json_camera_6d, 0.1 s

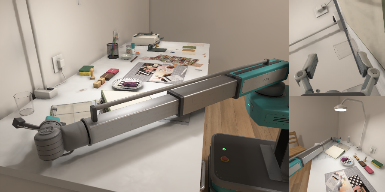R -318 71 791, -33 -29 90, -30 93 20, 59. Camera 1200, 0 -91 -42
{"arm": {"position": [-0.318, 0.071, 0.791], "rotation": [0.896, 0.203, 0.396, -0.298, 0.934, 0.196], "gripper": 0.059}}

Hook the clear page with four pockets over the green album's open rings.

{"arm": {"position": [-0.337, 0.075, 0.783], "rotation": [0.860, 0.161, 0.484, -0.272, 0.948, 0.168], "gripper": 0.059}}
